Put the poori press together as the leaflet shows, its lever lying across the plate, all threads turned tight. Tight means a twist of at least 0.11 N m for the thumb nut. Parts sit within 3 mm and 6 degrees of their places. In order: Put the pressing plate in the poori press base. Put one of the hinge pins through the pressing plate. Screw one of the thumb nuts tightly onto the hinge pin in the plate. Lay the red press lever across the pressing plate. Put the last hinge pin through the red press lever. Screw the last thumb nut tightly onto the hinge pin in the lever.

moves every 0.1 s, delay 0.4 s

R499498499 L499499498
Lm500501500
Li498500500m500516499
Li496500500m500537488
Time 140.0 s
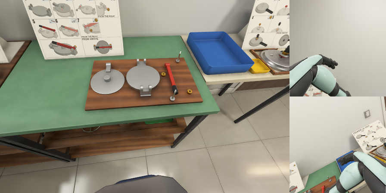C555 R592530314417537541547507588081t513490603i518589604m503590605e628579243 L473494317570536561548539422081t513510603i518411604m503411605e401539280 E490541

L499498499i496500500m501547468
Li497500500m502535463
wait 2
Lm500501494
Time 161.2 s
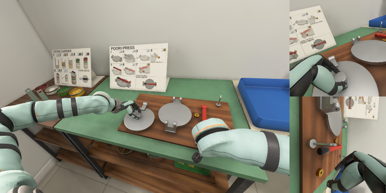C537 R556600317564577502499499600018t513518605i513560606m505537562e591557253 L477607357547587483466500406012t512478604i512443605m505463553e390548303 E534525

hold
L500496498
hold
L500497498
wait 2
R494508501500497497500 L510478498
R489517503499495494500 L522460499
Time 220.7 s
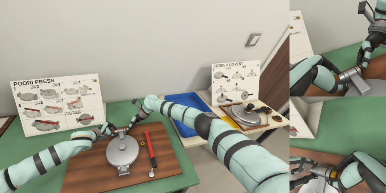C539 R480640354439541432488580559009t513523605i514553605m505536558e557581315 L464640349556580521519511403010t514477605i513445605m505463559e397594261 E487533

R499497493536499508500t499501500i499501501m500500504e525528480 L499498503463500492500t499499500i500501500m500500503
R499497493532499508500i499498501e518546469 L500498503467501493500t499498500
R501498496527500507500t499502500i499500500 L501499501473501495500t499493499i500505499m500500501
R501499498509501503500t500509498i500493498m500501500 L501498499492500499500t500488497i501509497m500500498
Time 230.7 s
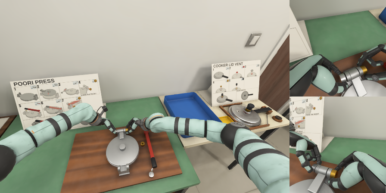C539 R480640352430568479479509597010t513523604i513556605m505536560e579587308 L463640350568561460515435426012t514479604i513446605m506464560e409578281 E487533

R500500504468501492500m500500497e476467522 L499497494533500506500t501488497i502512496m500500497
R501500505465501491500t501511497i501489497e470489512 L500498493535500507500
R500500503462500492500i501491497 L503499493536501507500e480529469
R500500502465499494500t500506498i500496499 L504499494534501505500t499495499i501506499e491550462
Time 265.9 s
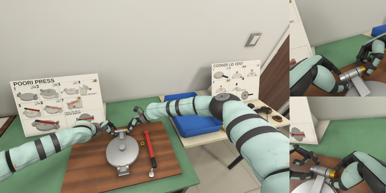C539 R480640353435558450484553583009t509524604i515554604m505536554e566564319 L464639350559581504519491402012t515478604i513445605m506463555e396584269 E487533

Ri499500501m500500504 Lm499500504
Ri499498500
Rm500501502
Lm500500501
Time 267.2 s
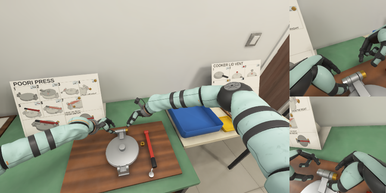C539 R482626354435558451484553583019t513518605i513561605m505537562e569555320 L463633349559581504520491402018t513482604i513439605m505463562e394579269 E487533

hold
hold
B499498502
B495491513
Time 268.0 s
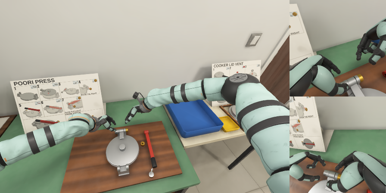C539 R481620352435558450484554583019t513518605i513561605m505537562e570547320 L464629349559580504519491402018t513482604i513439605m505463562e394577271 E487533

B481463553
B485471542
B491483525
R495500501
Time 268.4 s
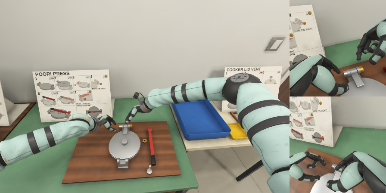C539 R481619352435558450484553583019t513518605i513561605m505537562e570547319 L464629349559581504519491402018t513482604i513439605m505463562e393577274 E487533

hold
hold
hold
hold
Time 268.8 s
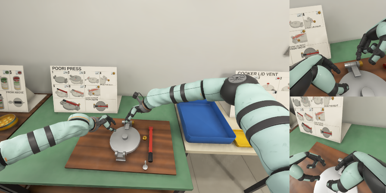C539 R479620353435557450484554583019t513518605i513561605m505537562e566548321 L463629350559581504519491402018t513482604i513439605m505463562e392577271 E487533

hold
hold
hold
hold
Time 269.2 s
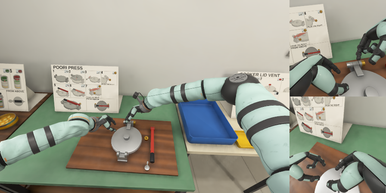C539 R481620352435558450484554583019t513518605i513561605m505537562e570548320 L464629349559580504519491402018t513482604i513439605m505463562e394577270 E487533

hold
E502507
E511529
E523556
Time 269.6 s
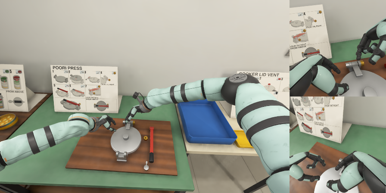C539 R480620353435558450484554583019t513518605i513561605m505537562e569548320 L464629349559581504519491402018t513482604i513439605m505463562e394577270 E487533

E531575
E530572
E520549
hold
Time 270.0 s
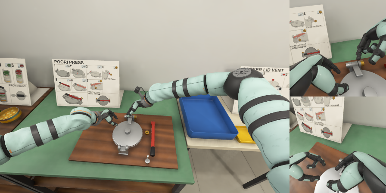C543 R483618354434558452486554583019t513518605i513561605m505537562e571546319 L467628351559581503517491402018t513482604i513439605m505463562e395576274 E488537

hold
hold
hold
hold
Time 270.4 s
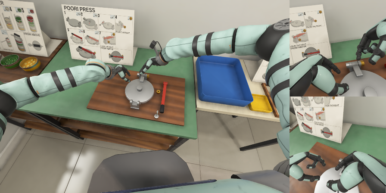C559 R498613359429558460496554584019t513518605i513561605m505537562e581541314 L481623358559581496505491401018t513482604i513439605m505463562e401571290 E495553

hold
R501499486502489495500t500502500i500498500
R502501474504478490500t500505499i500496500
R504503470505474489500t500501500i500499500
R505505470505473490500t500506499i500496499
R507505471504472491500t500499500i500501500
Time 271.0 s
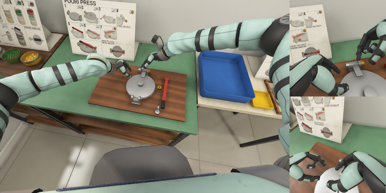C560 R499613359429558460496554584019t513518605i513561605m505537562e582541314 L482623359559581495505491401018t513482604i513439605m505463562e401571291 E495554

R508505472504471491500e496501501
R510505473503471492500e494500502
R511504474503471492500e495502502
R512503476502471493500e496503501
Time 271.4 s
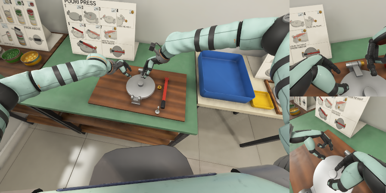C560 R501615347457570444473550583014t513521604i513558605m505537562e582540314 L482623359559581495505491401018t513482604i513439605m505463562e401571291 E495554

R513502478502471494500
R514502479501471494500
R514502480501470495500
R514501483501470496500
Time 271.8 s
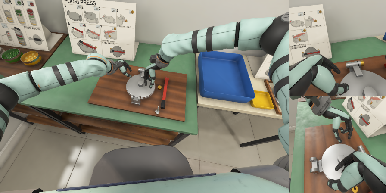C560 R507618335493577437446550567016t513520604i513559605m505537562e581540314 L482623359559581495505491401018t513482604i513439605m505463562e401570291 E495554

R515500485500471495500
R515499486499471496500
R514499488499470497500
R514499489498470497500
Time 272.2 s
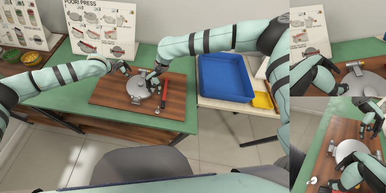C560 R514620326527578444426554539016t513520604i513559605m505537562e580541315 L482623359559581495505491401018t513482604i513439605m505463562e401571291 E495554

R514498491498471497500
R513498493497471497500
R512498494497471497500e489499503
R512498495496471497500
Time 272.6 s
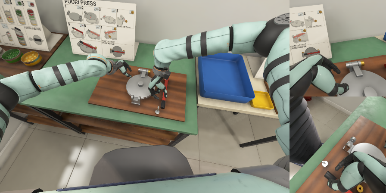C560 R521621321553576462419558503016t513520604i513559605m505537562e579542315 L482623359559581495505491401018t513482604i513439605m505463562e401571291 E495554

R512498497496471497500
R510498498495471498500
R509498499495471498500
R509498500494471498500
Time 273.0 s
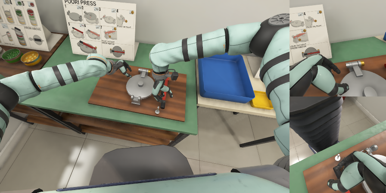C560 R528620319568572487429561465016t513520604i513559605m505537562e576542316 L482623359559581495505491401018t513482604i513439605m505463562e401571291 E495554

R508498501494471497500
R506498502494472497500
R505498504493472497500
R504498504492472497500
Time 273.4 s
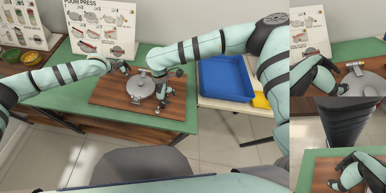C560 R532620319570570514454559434016t513520604i513559605m505537562e574543316 L482623359559581495505491401018t513482604i513439605m505463562e401571291 E495554

R502498504492472497500
R501499505492472496500
R501499506492472496500
R499500506492472496500
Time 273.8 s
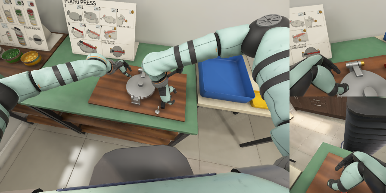C560 R535620322561570536490552415016t513520604i513559605m505537562e571544317 L482623359559581495505491401018t513482604i513439605m505463562e401571291 E495554

R498500505492472496500
R497500506491473495500
R496501506491473494500
R495503506491473494500
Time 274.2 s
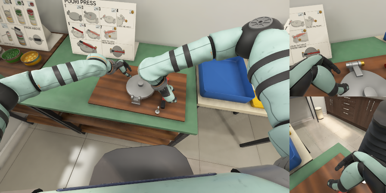C560 R535620325546573550531540414016t513520604i513559605m505537562e569545317 L482623359559581495505491401018t513482604i513439605m505463562e401571291 E495554

R494503506491473494500
R493504506491473493500e496514499
R493506507491474492500
R493510507492476493500
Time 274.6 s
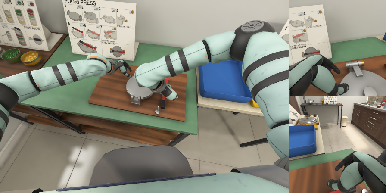C560 R533620328531578555563527427016t513520604i513559605m505537562e566547317 L482623359559581495505491401018t513482604i513439605m505463562e401571291 E495554

R493513507493479494500
R497509504496488496500
R500502501
hold
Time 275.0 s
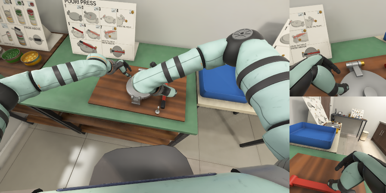C560 R530624332515584552592508461016t513520604i513559605m505537562e563553317 L482623359559581495505491401018t513482604i513439605m505463562e401571291 E495554

hold
R502509505501500501500 L500479499
R503520511t500501500i500498500 L500463499
R504519510t500505499i500495499 L501473498
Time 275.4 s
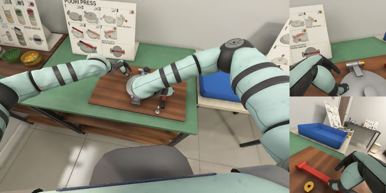C560 R528628334511587548598499480016t513520604i513559605m505537562e563558316 L482623359559581495505491401018t513482604i513439605m505463562e401571291 E495554

R503514508t500501500i500499500
R502507504501499500500t501506499i501495499
Rt501513497i501488497m500500497
Rt500501500i500499500m500499500
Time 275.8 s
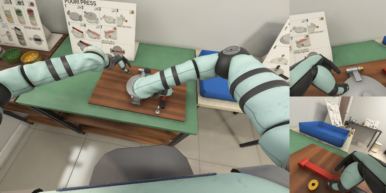C560 R528633337510587549598500479015t513520604i513559605m505537562e564563315 L482613359559581496505491401018t513482604i513439605m505463562e400566291 E495554

Rt500495501i499505501m500500501 L501498499
Rt500504499i500495499m500500501
R500499499t501517495i502484495m500500498
Rt503524491i504477491
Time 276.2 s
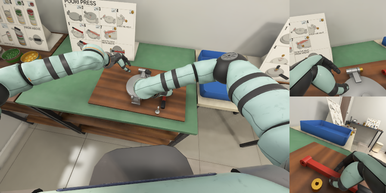C560 R529637339510586549598500480005t513527603i514552604m505537561e564567314 L482613359559581495505491401018t513482604i513439605m505463562e399565292 E495554

Rm500500497
Rt502522491i504479491m500500497
hold
Rm500500497
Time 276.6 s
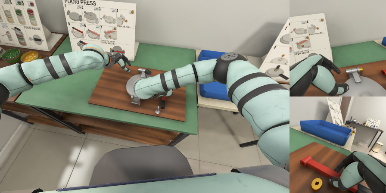C560 R529637339510586549598500480004t513528603i513551604m505537561e564567314 L482613359559581495505491401018t513482604i513439605m505463562e399565292 E495554

hold
hold
Rm500500498
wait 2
Rm500501498
hold
R500491499
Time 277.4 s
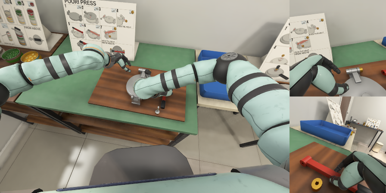C560 R529637339510586549598500480003t513528603i513551604m505537555e564567314 L482613359559581495505491401018t513482604i513439605m505463562e399565292 E495554

R500481499e503489503
R501476500
R501476499
R500484499
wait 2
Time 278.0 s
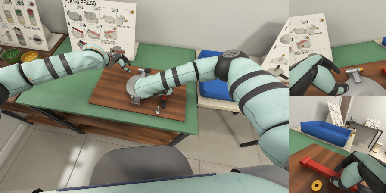C560 R529633339510586549598500480004t512528603i513551604m505538553e565564315 L482613359559581495505491401018t513482604i513439605m505463562e399565292 E495554

hold
B498497504
B492487515
B485474530
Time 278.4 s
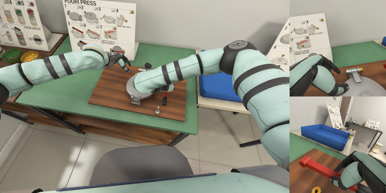C560 R529627339510586549598500480004t512528603i513551604m505538553e565559316 L482613359559581495505491401018t513482604i513439605m505463562e399565292 E495554

B480462543
B476455552
B474453555
B476456551
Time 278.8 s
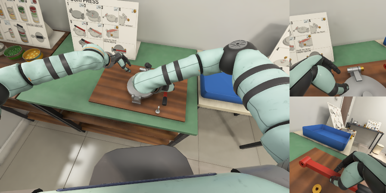C560 R530627338510587549598499480004t512528603i513551604m505538553e567559314 L483613358560580495505490401018t513482604i513439605m505463562e401565292 E495554

R497499501500500500500 B480463543
B486474530
Rt504522490 B493487514
hold
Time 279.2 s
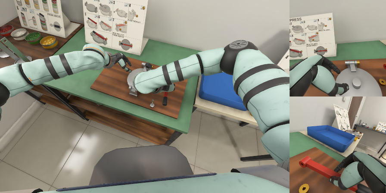C559 R529627339510586550598501480004t512528603i513551604m505538553e564559317 L482612359559581496505491400018t513482604i513439605m505463562e397565296 E495554

hold
hold
hold
hold
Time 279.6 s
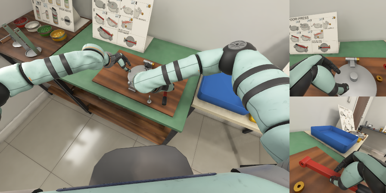C559 R528627340509586550598501480003t513528603i513551604m505538553e563559317 L481613359559581495505491401018t513482604i513439605m505463562e398565293 E495554

hold
hold
hold
hold
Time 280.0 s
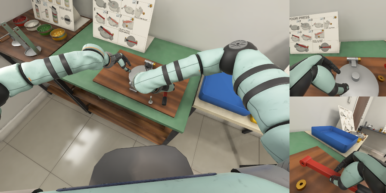C560 R529627339510586549598500480003t513529603i513551604m505538553e566559316 L482613359559580495505491401018t513482604i513439605m505463562e400565292 E495554

R495496482500505500500 L500479499
R491494466500511500500 L501462498
R491494469500519500500 L500472498
R492495478500527500500 L500490498
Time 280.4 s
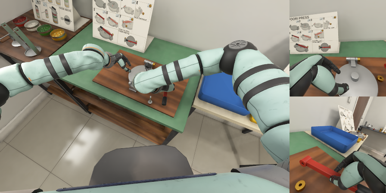C560 R529627339510586549598500480003t513529603i513551604m505538553e565559316 L482613359559581495505491401018t513482604i513439605m505463562e399565292 E495554

R493496484499530500500
R493496485499531500500
R493496485500531500500
R493495485500531500500
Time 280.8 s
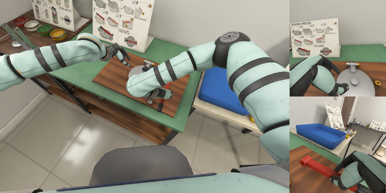C560 R526625328520586547591501460003t513529603i513551604m505538553e557554317 L482603359559581496505491401018t513482604i513439605m505463562e398559293 E495554

R493494485499530500500
R493494485500530500500e503501500
R494494486500531501500e507502501
R494494487500531501500
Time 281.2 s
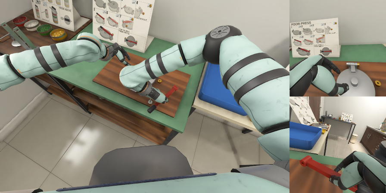C560 R523624321539586533563501423003t513529603i513551604m505538553e550550317 L482603359559581495505491401018t513482604i513439605m505463562e398559292 E495554

R493493487500531500500
R493493487500531500500e520508501
R493492487500531501500t502521491i504478489e526513500
R494492488499530501500
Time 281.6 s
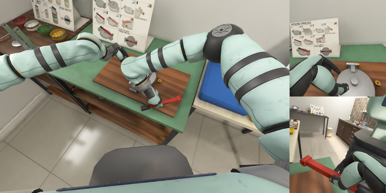C560 R520622314549586512522501403003t513529603i513551604m505538553e550549317 L482603359559581495505491401018t513482604i513439605m505463562e398559292 E495554

R494492489499530500500
R493492489500531500500
R491490490500531501500e532508496
R491489491500531501500e533509494
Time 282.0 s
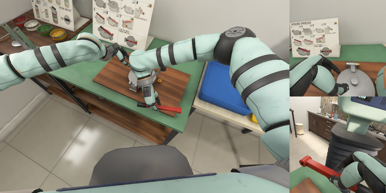C560 R516620308549586489476501403003t513529603i514551604m505538553e559551317 L482603359559580495505491401018t513482604i513439605m505463562e398559292 E495554

R492488493500531500500e531502493
R492487495500531500500t505521491i502478490e528496493
R491487497499531501500e528495492
R491486500499531501500e526494492
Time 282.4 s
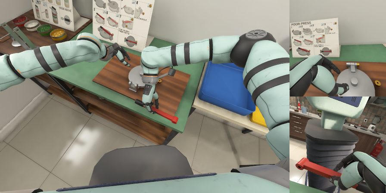C560 R512616303539587468436501423003t512529603i515551604m505538553e571552316 L482603358559581495505491401018t513482604i513439605m505463562e398559292 E495554

R492486504500530501500e525491491
R492487507500530501500e522489491
R493487509500531500500
R495489510500531500500
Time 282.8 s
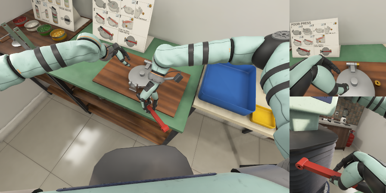C560 R507611302520586454408501461003t512529603i515551605m505538553e583551313 L482603359559581495505491401018t513482604i513439605m505463562e398559292 E495554

R496490511501531501500
R496489515501529501500t505521491i502478489
R494486528500523500500
R492483542500515500500e491489504
